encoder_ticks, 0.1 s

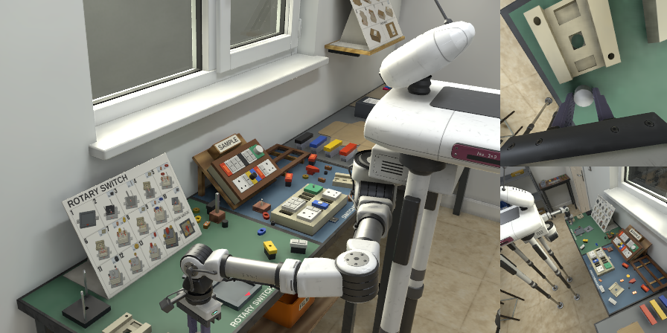R joints -107 88 96 99 93 84 112, 519 437 20, 0 0 -100, 97 -24 0, 33. Torso joints 665. Base. Camera -72 1303 971, 43 -80 -42, -88 -48 3
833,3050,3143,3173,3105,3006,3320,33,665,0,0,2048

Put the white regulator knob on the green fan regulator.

832,3055,3139,3175,3100,3010,3320,0,665,0,0,2048
